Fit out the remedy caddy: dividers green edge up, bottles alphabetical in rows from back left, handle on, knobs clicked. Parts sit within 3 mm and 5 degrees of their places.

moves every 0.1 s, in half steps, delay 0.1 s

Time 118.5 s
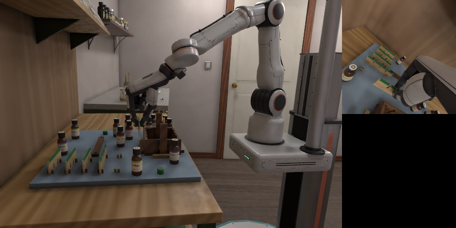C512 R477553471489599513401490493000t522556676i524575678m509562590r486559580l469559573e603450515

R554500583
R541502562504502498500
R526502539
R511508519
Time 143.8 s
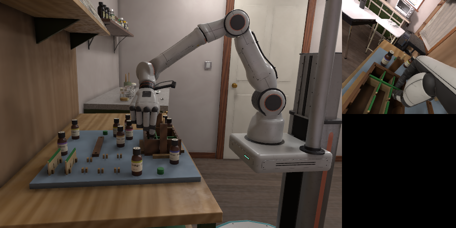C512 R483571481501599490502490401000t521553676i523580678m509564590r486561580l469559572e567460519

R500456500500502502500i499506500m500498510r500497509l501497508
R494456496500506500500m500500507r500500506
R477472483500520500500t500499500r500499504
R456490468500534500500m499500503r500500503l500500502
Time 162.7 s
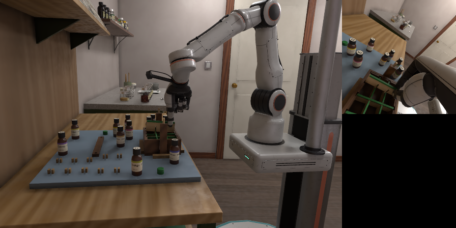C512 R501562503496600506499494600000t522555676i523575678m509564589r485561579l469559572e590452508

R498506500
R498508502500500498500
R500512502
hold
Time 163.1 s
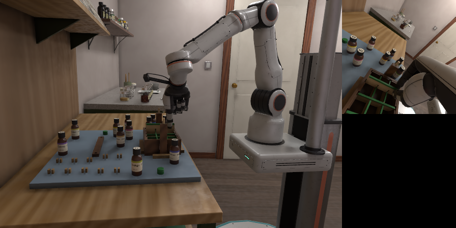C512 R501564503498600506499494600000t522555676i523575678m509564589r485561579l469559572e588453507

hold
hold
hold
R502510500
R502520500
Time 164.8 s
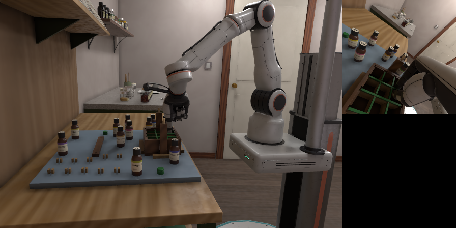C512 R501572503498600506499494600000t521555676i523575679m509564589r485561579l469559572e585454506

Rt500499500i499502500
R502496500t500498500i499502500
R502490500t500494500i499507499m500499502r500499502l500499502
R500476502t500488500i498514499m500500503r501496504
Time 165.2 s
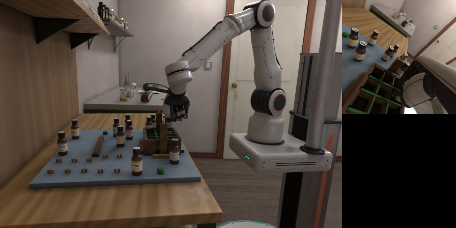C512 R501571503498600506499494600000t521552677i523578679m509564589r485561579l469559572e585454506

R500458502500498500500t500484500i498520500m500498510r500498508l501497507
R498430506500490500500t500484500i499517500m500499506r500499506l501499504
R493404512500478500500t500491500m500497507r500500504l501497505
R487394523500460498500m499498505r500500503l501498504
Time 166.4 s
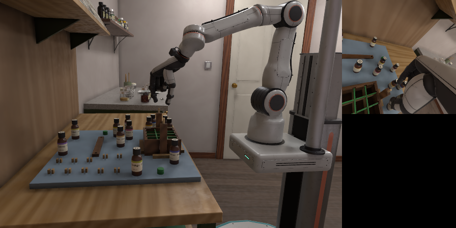C512 R490540517498600504414497551027t521533677i522600678m509561605r486557593l469555585e621451520

R483500525498456504500
R485500521500462502500
R487500519500466500500
R487500519498466500500
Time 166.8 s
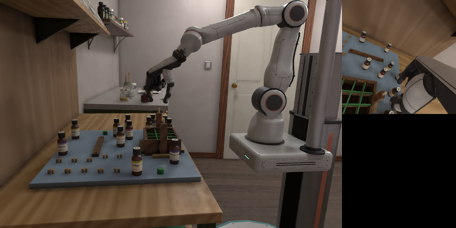C512 R486540522497600503402497521027t521533677i522600678m509562605r486557593l469555585e621451517

R487500521498466500500
R487500521498466500500
R487500519498466500500
R487502519498464500500
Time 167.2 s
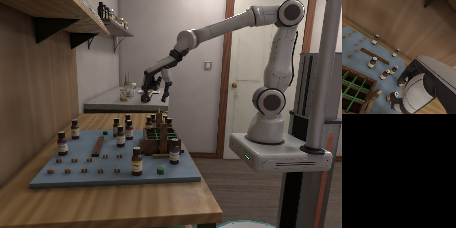C512 R483540527497600502400498495027t521533677i522600678m509562605r486557593l469555585e616450516

R485504521498462500500
R483506523498456500500
R483508523498454498500
R481526527500450498500
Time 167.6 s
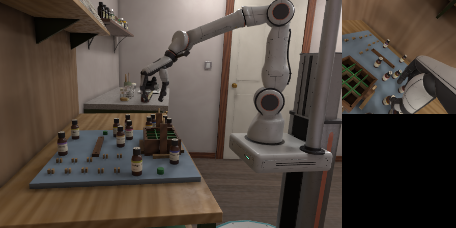C512 R480541531497600501406498465027t521533677i522600678m509562605r486557593l469555585e604450519

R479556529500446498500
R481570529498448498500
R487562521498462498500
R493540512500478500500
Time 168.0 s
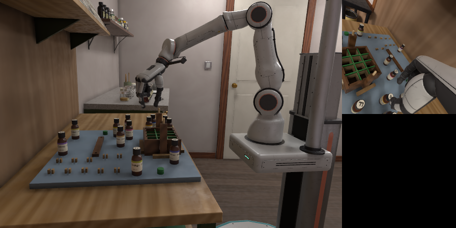C512 R475552537499600500426499433027t521533677i522600678m509562605r486557593l469555585e586453527

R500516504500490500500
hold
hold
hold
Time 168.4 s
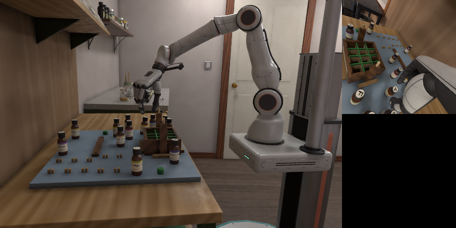C512 R475556538499600500431499428027t521533677i522600678m509562605r486557593l469555585e584454528

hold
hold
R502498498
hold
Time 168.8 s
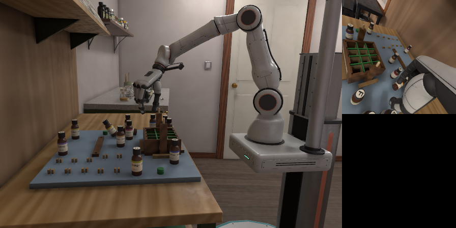C512 R475556538499600500430499428027t521533677i522600678m509562605r486557593l469555585e584454528

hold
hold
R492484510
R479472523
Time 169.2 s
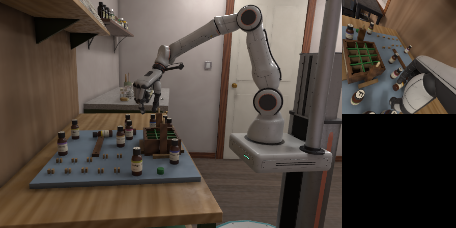C512 R475555538499600500430500428027t521533677i522600678m509562605r486557593l469555585e583454528

R462474538
R452486548
R456496544
R473504529
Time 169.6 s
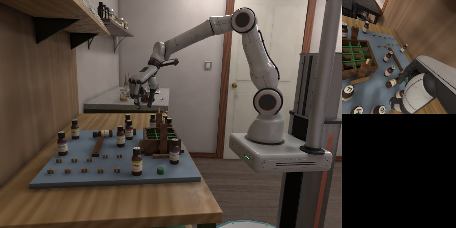C512 R466551546499600500431500428027t521533677i522600678m509562605r486557593l469555585e575458533

R489504513
R498502504
hold
hold
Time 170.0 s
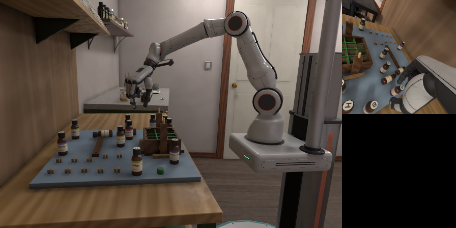C512 R463552549500600500430500428027t521533677i522600678m509562605r486557593l469555585e573459535

R508484502
R514470507
R523450513
R531444518
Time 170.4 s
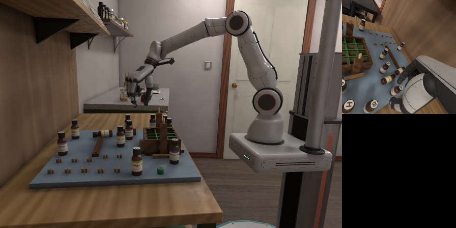C512 R465548550499600500430499428027t521533677i522600678m509562605r486557593l469555585e576458534

R535456522
R533480520
R527504517
R518516509
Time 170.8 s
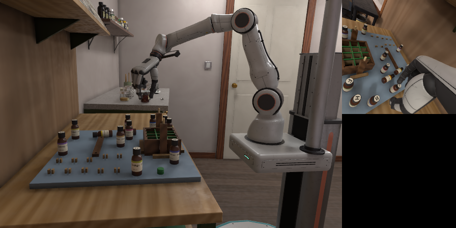C512 R472541554498600500430499428027t521533677i522600678m509562605r486557593l469555585e581456533

R508512502
hold
hold
R500484496
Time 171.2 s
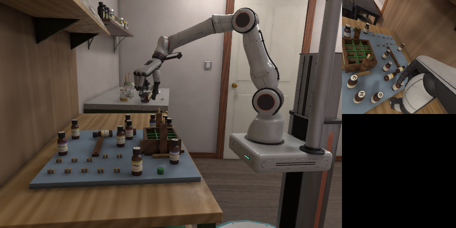C512 R473543555499600500430499428027t521533677i522600678m509562605r486557593l469555585e581456533

R497468488
R491448476
R486440467
R484452461
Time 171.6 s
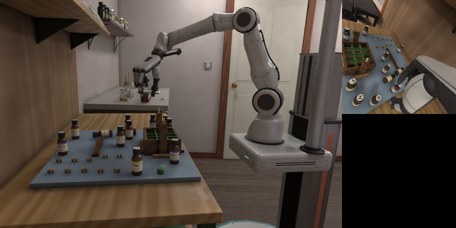C512 R471535552499600500430499428027t521533677i522600678m509562605r486557593l469555585e582455531

R484476465
R489502473
R495516484
R498514492
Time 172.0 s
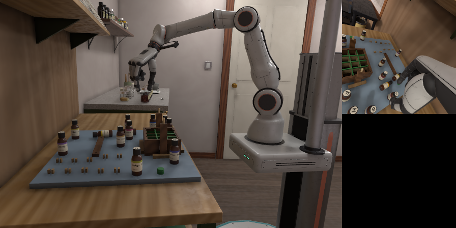C512 R468532545499600500431500428027t521533677i522600678m509562605r486557593l469555585e581455530

hold
hold
hold
R520484507
R543474514
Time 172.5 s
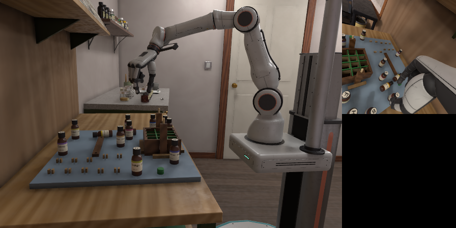C512 R468533544499600500431499428027t521533677i522600678m509562605r486557593l469555585e582455530

R575476526
R595490531500502500500
R585502528
R555506517
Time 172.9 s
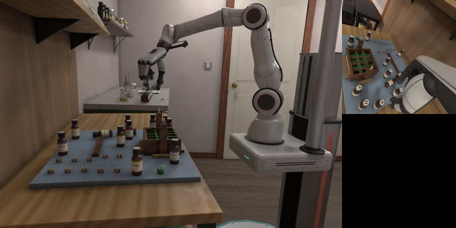C512 R484529550498600500430499429027t521533677i522600678m509562605r486557593l469555585e595451526

R528508509
hold
hold
hold
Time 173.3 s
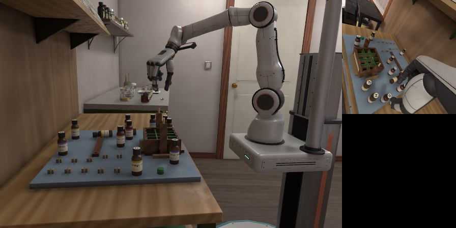C512 R489531552498600500430499429027t521533677i522600678m509562605r486557593l469555585e596451525

R494494496502508498500
R483490489504520498500
R469492482506538498500
R457496476508552498500
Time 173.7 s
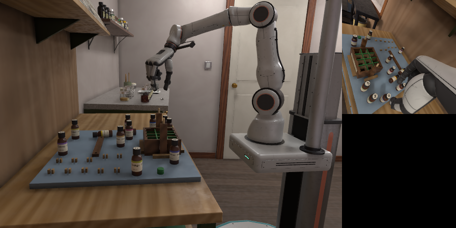C512 R486530551500600502423502437027t521533677i522600678m509562605r486557593l469555585e598451524

R455496474510556500500
R459498476510552500500
R461498478508548502500
R459498480508548502500
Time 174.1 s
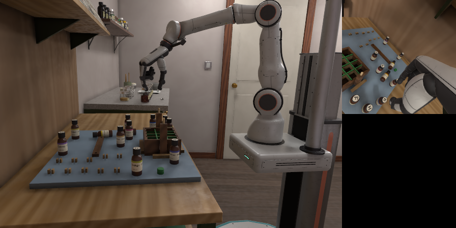C512 R477529546505600506404506472027t521533677i522600678m509562605r486557593l469555585e601450521

R459498480508546502500
R459498478510546500500
R459500478510548500500
R457504478510550500500
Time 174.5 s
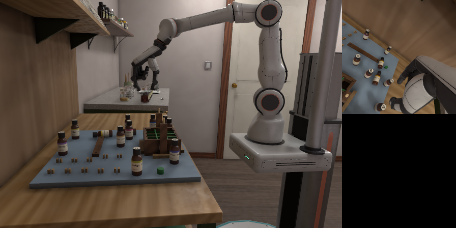C512 R469530541509599509401508506027t521533677i522600678m509562605r486557593l469555585e596451520

R457510480510550500500
R453524480510552500500
R449550475510556498500
R447574473510560498500
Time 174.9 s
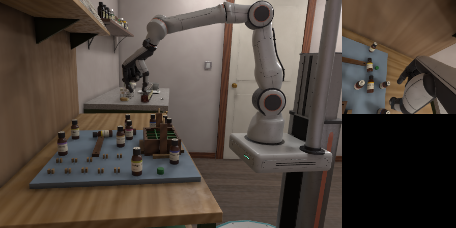C512 R459533537513599510411507544027t521533677i522600678m509562605r486557593l469555585e582454518

R447584475512560499500
R449586477512558499500
R453586480510556498500
R459582482508550498500
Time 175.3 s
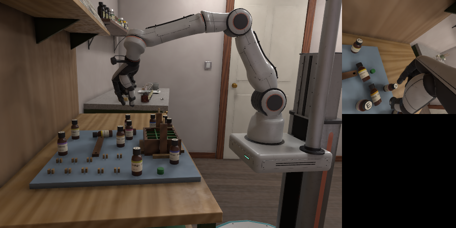C512 R448551531519598509439505579027t521533677i522600678m509562605r486557593l469555585e557466512

R461580482508546498500
R467572484508542498500
R475562487506532498500
R484542491502520498500
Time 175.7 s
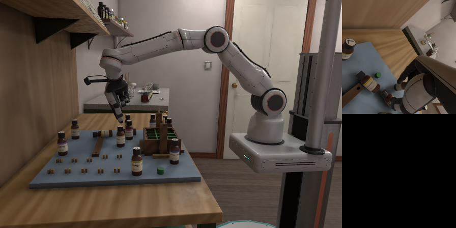C512 R440568527524597507469500595027t521533677i522600678m509562605r486557593l469555585e539485508

R494518498500510500500
hold
hold
hold
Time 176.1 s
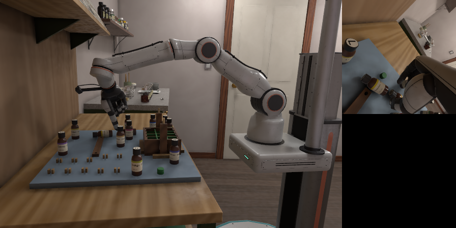C512 R438572527524597506476500597027t521533677i522600678m509562605r486557593l469555585e536488507

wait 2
R500498502
hold
R502498502
hold
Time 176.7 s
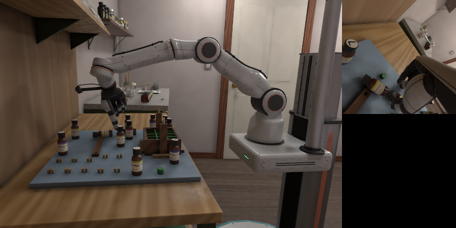C512 R438572527524597506475500597027t521533677i522600678m509562605r486557593l469555585e536488507

hold
R506512502t501502500i500499500
R510526502t501505500i500495500
R510532502t500505500
R510528502t500504500i500495500
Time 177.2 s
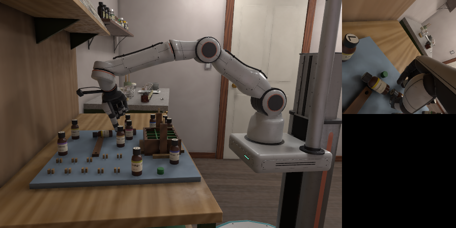C512 R439577527525597506475500597021t522537677i522597678m509562605r486557593l469555585e536488507

R508522502t500504500i500495500
R506512502i500495500
R504504502t500504500i500495500
Rt500504500i500495500
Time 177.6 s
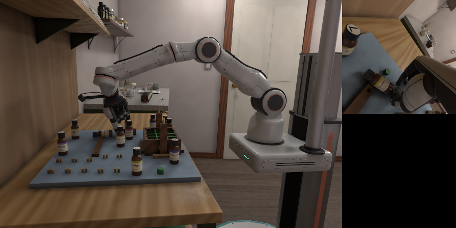C512 R440580528525597506475500597014t522541677i522592678m509562605r486557593l469555585e536488507

Rt500504500i500495500
Rt499504500i500494500
Rt499504500i500494500
Rt500501500i500498500
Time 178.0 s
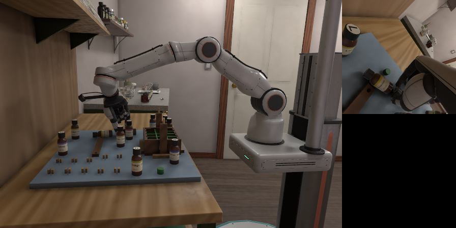C512 R440580528524597506475500597008t521544677i522587679m509562605r486557593l469555585e536488507

Rt501504498i501495498m500500498r500500498l501500498
Rt501505498m500499495r500500496l501501496
Rt501508498i501494498r500500496
Rm500500495r500500496l501501496
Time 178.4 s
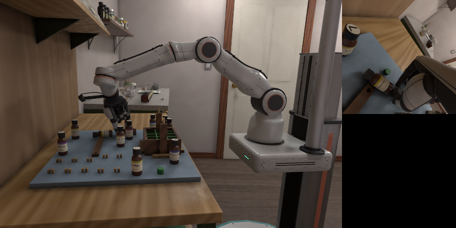C512 R440580528524597506475500597008t522544676i522585678m509561601r486557590l470556581e536488507

R502494502t500507499m500500495r500500496l500501497
R504486502r500501496l500501497
R506480502m500500496l500501497
R510476504500502500500t501506499m500501497r499501498
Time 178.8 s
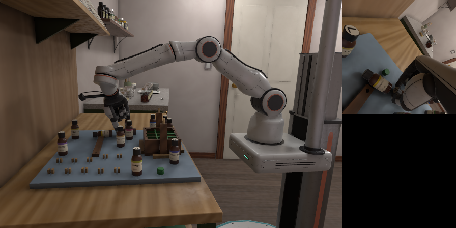C512 R441578528524597506475500597007t521545677i522586678m509562596r486558585l470558577e537487508

R512472507500504500500
R516468507500504500500
R522466507500504500500
R526466509
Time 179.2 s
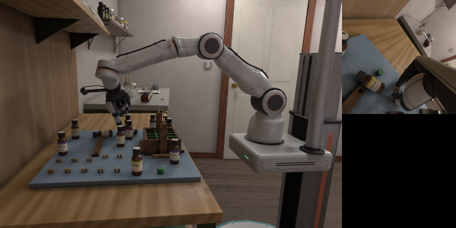C512 R444572529524597505478500598008t522545677i522586678m509563594r486558584l469558576e540483508

R530468509500502498500
R532472508
R536478508
R538480508500500502500
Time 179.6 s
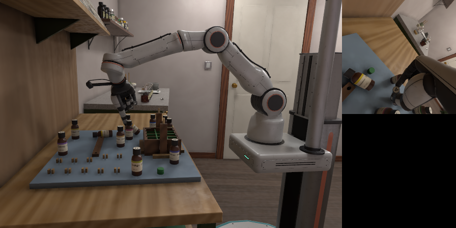C512 R450567531525597505479500598008t522545677i522586678m509563594r486558584l469558576e546476510

R542482510497500518500
R544486510492502534500
R546488510492500542500
R544494508492500542500
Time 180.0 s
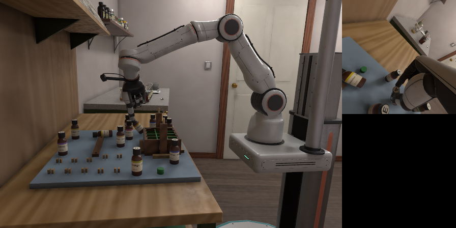C512 R458564532503600501479500598008t522545677i522586678m509563594r486558584l469558576e563462512

R540498508492500538500
R534500508492500534500
R528500507493502526500
R520502505495502518500
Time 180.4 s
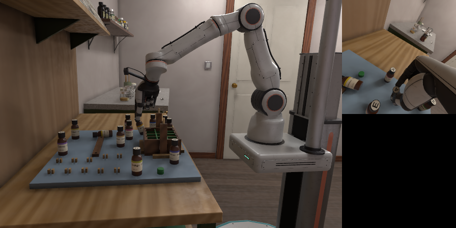C512 R463564533478597495479500598008t522545677i522586678m509563594r486558584l469558576e580455515

R512502503
R506502500500500502500
R502502500
hold
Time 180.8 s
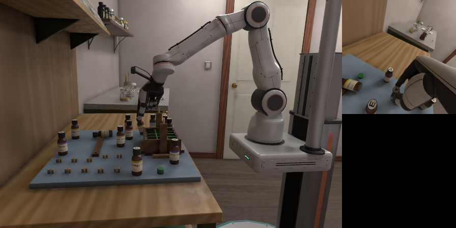C512 R465564534474596494479500598008t522545677i522585678m509563594r486558584l469558576e583454515

hold
R508502502498500506500
R514504505495500514500
R522504507495500520500
R524506507495500522500
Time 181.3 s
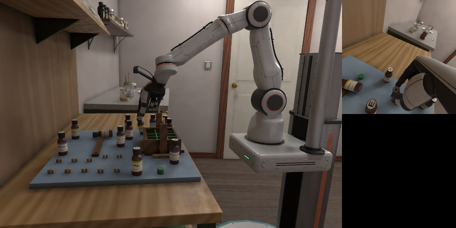C512 R466564534467594492479501598008t522545677i523585678m509563594r486558584l469558576e589452516

R524506507493500522500
R522508507493500520500
R518508505495500516500
R510506502498500510500
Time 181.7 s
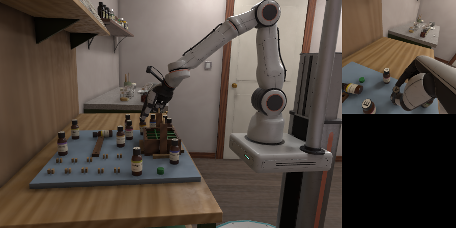C512 R470564535453587488479502598008t523545677i523585678m509563594r486558584l469558576e597451517

R504506502
hold
hold
R500500500500500500500
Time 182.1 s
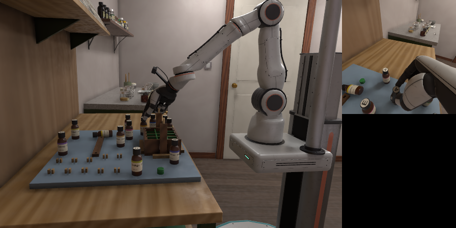C512 R471564535450585487479502598008t523545677i523585678m509563594r486558584l469558576e598451517

hold
hold
hold
R502500500
hold
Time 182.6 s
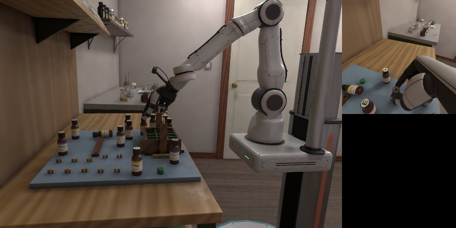C512 R471564535449585487479502598008t522545677i523585678m509563594r486558584l469558576e598451517

Rt499507498i500495499r500501499
hold
Rt500505498i500496499
R498502502t501501500i501498500
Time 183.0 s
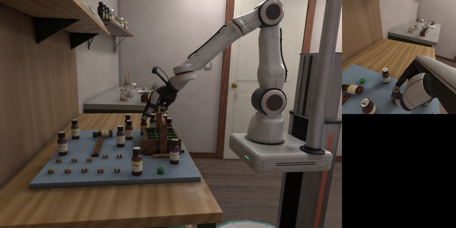C512 R471564535449585487479502598008t522545677i522586678m509563594r486559584l469558576e598451517

R498504502t501499501i501500500r500499501
R498504502t500499501i500501500
Rt500498500i499502500
Rt500498499i499503499
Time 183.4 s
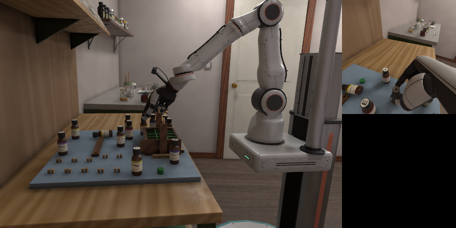C512 R470565535450585487479502598010t522543678i523586678m509563594r486558585l469558576e597451517

Rt500495499i499506499m500500502r500500501l500500501
Rt499491500i499511500m500500503r500500503l500499502
Ri499510501m500501505r500501505l500500504
Rt500495500m499502505r500501505l500500504
